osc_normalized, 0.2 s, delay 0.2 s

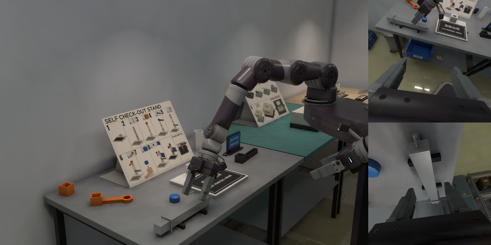R 649 -33 76, 48 30 -83, -54 84 0, 61. L 334 211 221, 48 -65 -58, -79 -61 2, 94. Base. Camera 1049 1121 676, -29 -92 -27, -95 31 -1

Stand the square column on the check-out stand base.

[0.085, 0.060, -0.102, 0.011, -0.013, 0.000, -0.30, 0.000, 0.000, 0.000, 0.000, 0.000, 0.000, -1.00, 0.000, 0.000, 0.000]
